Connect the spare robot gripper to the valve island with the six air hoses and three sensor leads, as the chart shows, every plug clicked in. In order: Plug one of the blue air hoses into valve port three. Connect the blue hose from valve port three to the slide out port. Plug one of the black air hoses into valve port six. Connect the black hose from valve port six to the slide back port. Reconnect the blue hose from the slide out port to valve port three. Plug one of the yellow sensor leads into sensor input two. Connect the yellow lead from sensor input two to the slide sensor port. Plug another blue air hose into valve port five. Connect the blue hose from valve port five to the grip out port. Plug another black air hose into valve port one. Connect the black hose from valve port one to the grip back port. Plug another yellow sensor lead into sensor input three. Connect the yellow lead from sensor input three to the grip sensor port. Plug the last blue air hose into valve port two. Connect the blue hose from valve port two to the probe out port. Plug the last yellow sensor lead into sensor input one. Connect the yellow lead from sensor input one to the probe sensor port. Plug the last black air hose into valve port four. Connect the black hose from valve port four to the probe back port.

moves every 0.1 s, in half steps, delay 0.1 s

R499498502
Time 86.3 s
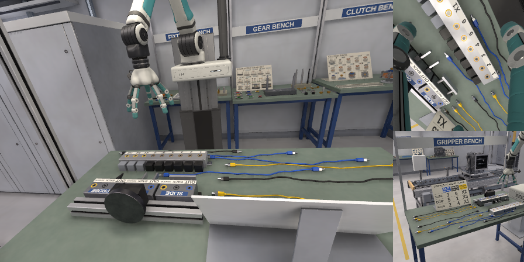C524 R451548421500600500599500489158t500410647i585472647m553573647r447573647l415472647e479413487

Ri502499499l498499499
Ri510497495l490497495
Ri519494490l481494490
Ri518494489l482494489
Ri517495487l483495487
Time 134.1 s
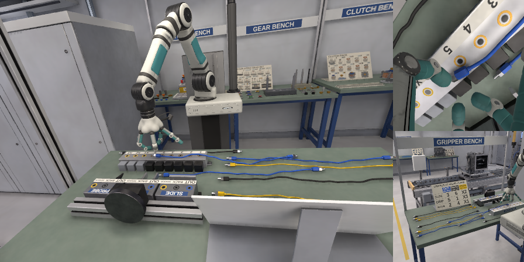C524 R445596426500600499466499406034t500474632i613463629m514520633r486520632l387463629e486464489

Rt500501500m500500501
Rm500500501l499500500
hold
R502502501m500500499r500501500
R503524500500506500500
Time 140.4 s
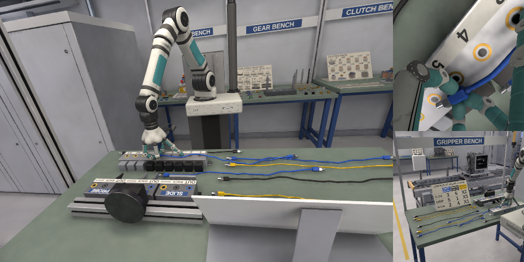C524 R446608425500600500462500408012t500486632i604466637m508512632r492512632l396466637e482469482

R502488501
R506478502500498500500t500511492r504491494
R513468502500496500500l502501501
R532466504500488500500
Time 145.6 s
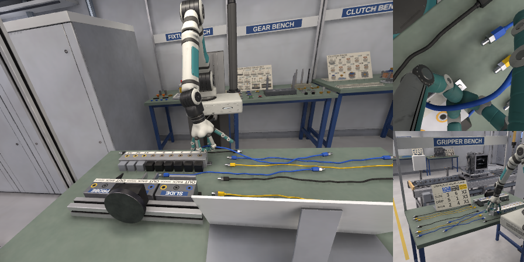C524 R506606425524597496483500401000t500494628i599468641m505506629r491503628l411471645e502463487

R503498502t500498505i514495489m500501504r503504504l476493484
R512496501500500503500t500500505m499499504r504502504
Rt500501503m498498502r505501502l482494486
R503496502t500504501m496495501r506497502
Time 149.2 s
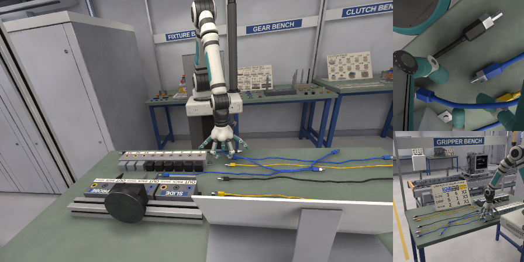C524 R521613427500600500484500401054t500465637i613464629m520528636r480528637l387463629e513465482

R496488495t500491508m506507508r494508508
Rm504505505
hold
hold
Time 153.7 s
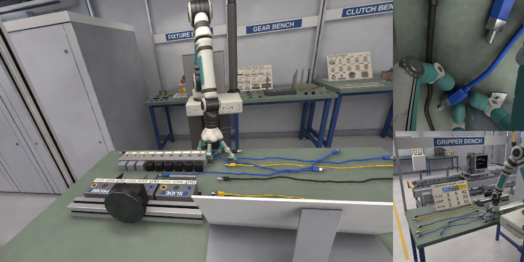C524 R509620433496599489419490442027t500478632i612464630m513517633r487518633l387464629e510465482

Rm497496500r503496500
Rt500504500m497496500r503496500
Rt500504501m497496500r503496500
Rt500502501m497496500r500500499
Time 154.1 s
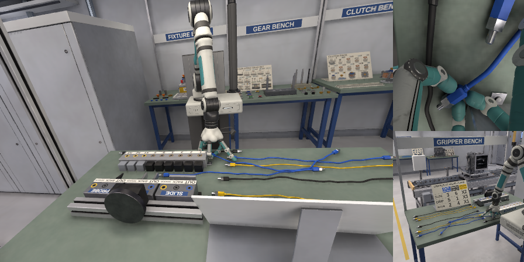C524 R508620433496599489419490442016t500484632i609465633m509513633r490513633l387464629e510465482

Rt500500499m499499499r501499499
Rt500503497i503499497m498497497r502496497l502500502
Rt500507495i500501500m497495495r504494496l506502505
Rt500508494i497501503m496494494r504493495
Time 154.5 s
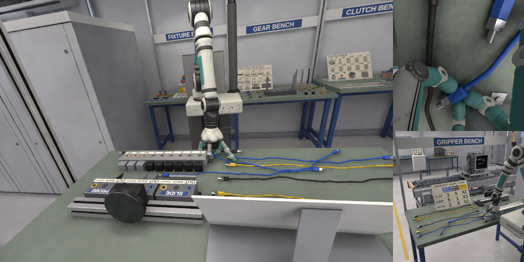C524 R508620433496599489419490442014t500484633i608465633m508511633r491512632l388464630e510465482

Ri495502504m496494495r504494496l506502505
Rt500508495i496501503l506502505
Rt500507495i496501503m497494496l506502505
Ri495501503l506502504
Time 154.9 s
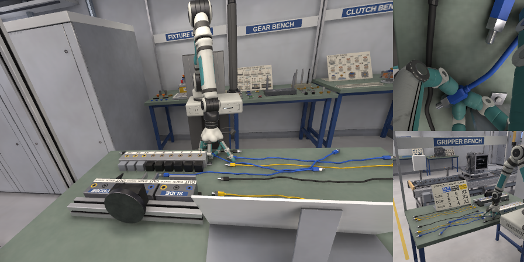C524 R508620433496599489419490442012t500486632i603467638m507511632r492512632l396466637e510465482

Ri497501502l506502504
hold
R498496503t500510493i496501502m496492494r504492494l505502503
R498490503
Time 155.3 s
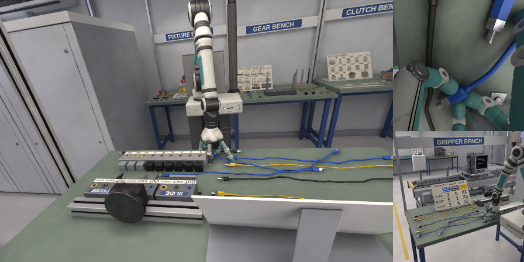C524 R509619433496599488419490442012t500486632i600468640m507511632r492512632l403469642e510464483

R502480504i496501503m495491494r505491494l504501502
R504468505501496498500i495502503l503501502
R505458506501484496500i497501502l503501501
R508450503503470492500t500510492i501500499m496491493
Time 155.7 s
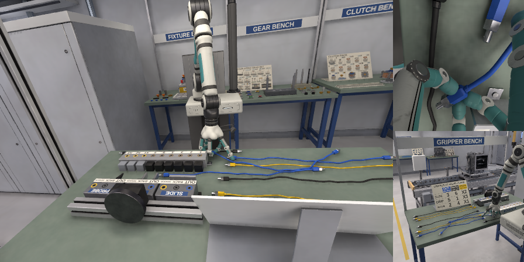C524 R509615433497599489421491440011t500486632i594469643m507511632r492511632l407470644e509461489

R510454497503458490500i500500499
R511464488502452487500l502501501
R512474484501450486500i497501501
R512484474499446484500i495501502
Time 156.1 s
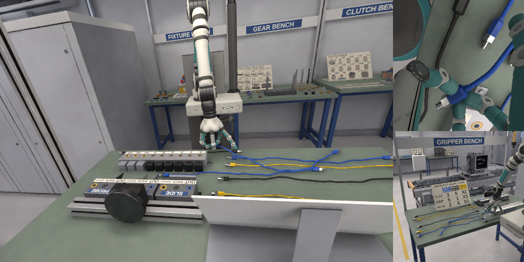C524 R512606432508599491443497418011t500486632i593470643m507511632r493511632l410471645e508459495

R513496467499442482500
R507508468496450485500
R501516476496462489500
R497518488498478493500
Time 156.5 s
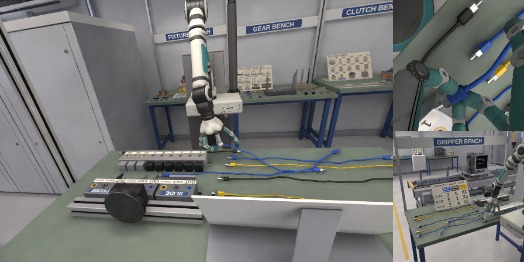C524 R515606426521598495477500403011t500486632i589471645m507511632r493511632l411471645e505462487

R495514496
R496508502
hold
hold
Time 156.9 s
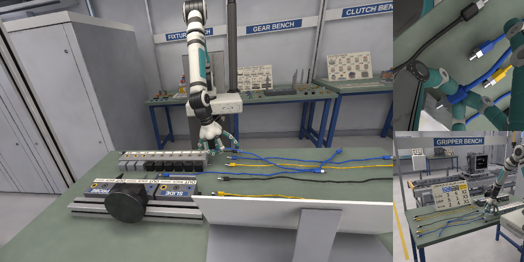C524 R514609424524597496483500401011t500486632i589471645m507511632r493511632l411471645e505464484

hold
R495506504
R491514506m497491493r503491493
R482512507
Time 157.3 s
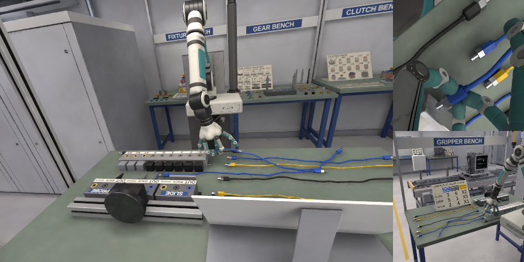C524 R513611425524597496483500401011t500486632i589471645m507510632r492511632l411471645e504464483

R475504506
R481496506
R490492503
R492490501
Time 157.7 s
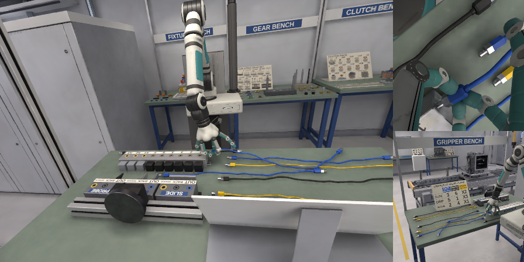C524 R511611425524597496483500401011t500485632i589471645m508510632r493511632l411471645e503464483

R492488501
R489486502
R487484500
R487482500
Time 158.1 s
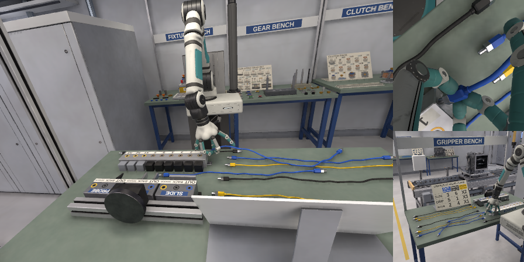C524 R510609425524597496483500402011t500485632i589471645m507510631r494511632l411471645e503464485

R487484500
R486486502t500511492m498492496r500489493
R488488503
R488490503
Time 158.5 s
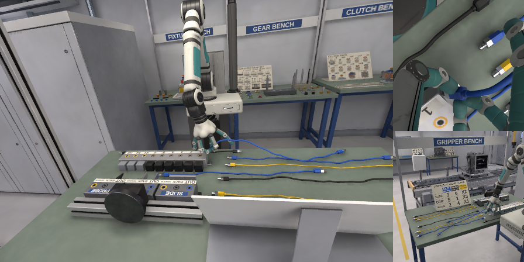C524 R507606426524597496483500401011t500485633i589471645m507510631r494511632l411471645e502463487

R488492503
R490494503
Rt500512491m494492494r504491492
hold
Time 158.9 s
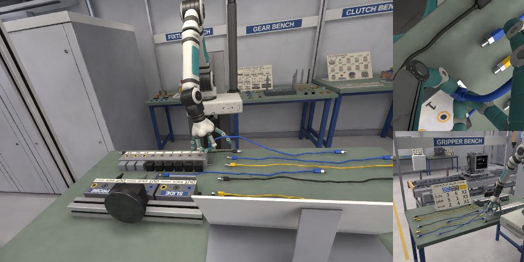C524 R506605426524597496483500402011t500485633i589471645m507510631r494512633l411471645e502462488

hold
hold
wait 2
R499496502
R502492501
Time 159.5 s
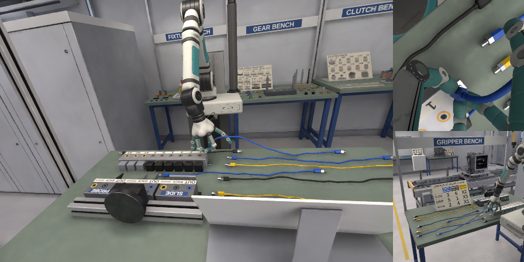C524 R506605426524597496483500402011t500485633i589471645m507510631r494512633l411471645e502462488

R502480501498502499500
R497468500497506498500
R482456501495514494500
R464452501491524488500
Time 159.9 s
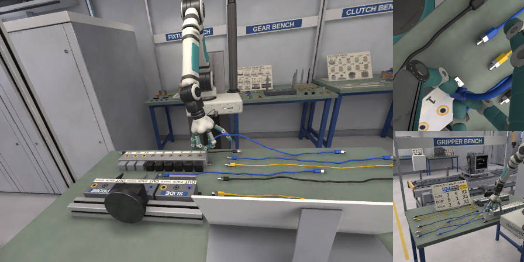C524 R505599425525596493478498403011t500485633i589471645m506510631r493511632l411471645e502460494

R441462498488536483500
R422476496487542480500
R409490494487544478500
R408502493487542475500
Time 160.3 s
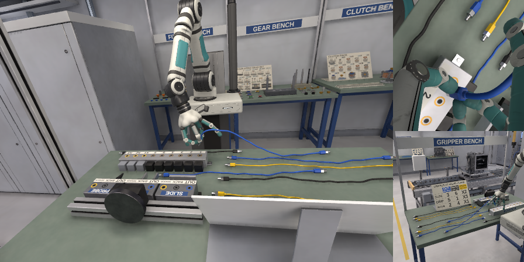C524 R490593424534591475450495414011t500485633i589471645m506510631r493511632l411471645e497459499

R415510493488536476500
R426514495493530480500
R447520497495520486500
R467522497496512492500
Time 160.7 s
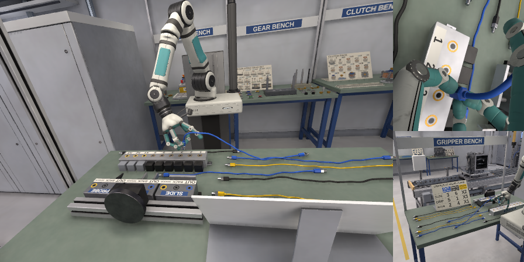C524 R474597422541582461431500428011t500485633i589471645m506510631r493511632l411471645e486462494

R484518501
R494510501500502500500
R499504502
hold
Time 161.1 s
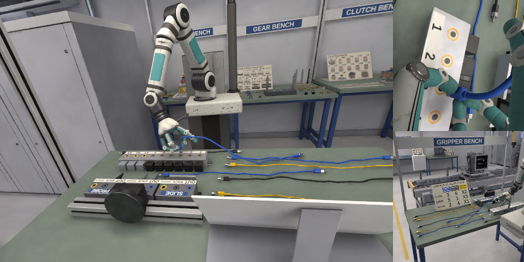C524 R473599422541582460430500429011t500485633i589471645m506510631r493511632l411471645e483464492

hold
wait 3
R502498501
hold
hold
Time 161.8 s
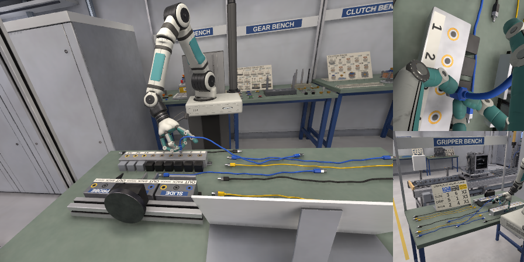C524 R473599422541582460430500429011t500485633i589471645m506510631r493511632l411471645e484464492

R500498500
hold
R500500503501500498500
R498508506504500495500
R497514508505500494500
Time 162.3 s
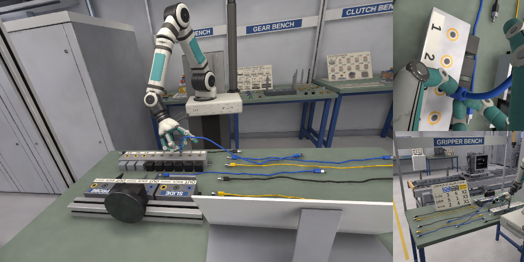C524 R473600422541582460430501429011t500485633i589471645m506510631r493511632l411471645e483465491

R496514505504500495500
R498510503
hold
R499502504
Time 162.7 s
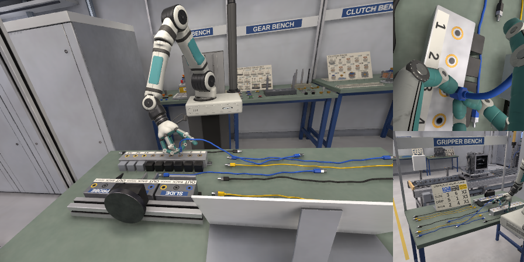C524 R472603422543582462430504429011t500485633i589471645m506510631r493511632l411471645e481466489

R498500506498500499500
R495500506
R496502505500500497500
hold
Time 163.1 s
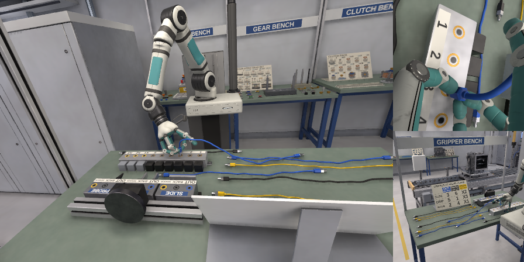C524 R472603423544581462430505429011t500485633i589471645m506510631r494512632l411471645e480467489

R499500504503500502500
R498500506507500508500
R497502508512500514500
R495502506515500516500
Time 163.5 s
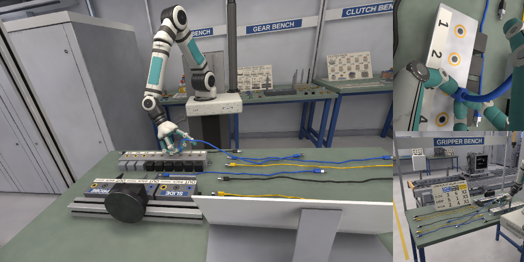C524 R472603423542584464430505429011t500485633i589470645m507510631r495512632l411471645e482466490

R498502506518498519500
R498502506522498521500
R498500503525498524500
R499500502525498524500
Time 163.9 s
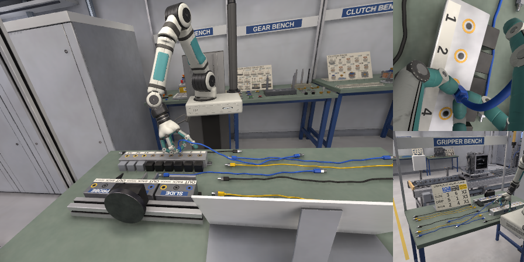C524 R471603424530593477430505429011t500485633i589470645m508511632r494510631l411471645e487464490

R500500500515500516500
hold
hold
hold
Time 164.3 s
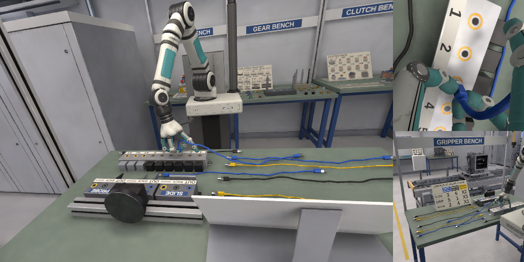C524 R471604424521597486430505429010t500486633i589470645m508511632r494510631l411471645e489464489

hold
R499500504499500504500t500516486i502500500m491487488r508489490l499499499
R499500504498500506500t500519483i501500500m489485485r509486487
R499502504498498506500t500520482m489484484r509486486
